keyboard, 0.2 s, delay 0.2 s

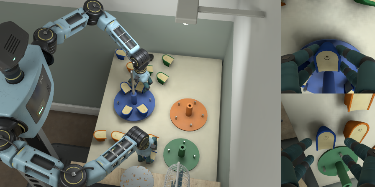R -16 1456 637, 19 97 14, 27 -19 94, 56, tips 18 -36 131, 19 36 131, -19 36 131, -19 -36 131. L -54 1478 1003, -1 100 -2, 89 0 -46, 26, tips 18 20 130, 19 -23 131, -19 -27 131, -19 26 131. Base. Camera 1537, -3 84 54, 100 4 0

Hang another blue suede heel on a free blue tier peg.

R> x1 L> a10 w2 q8 x16 index 0 1 -1 middle 0 1 -1 ring 0 -1 -1
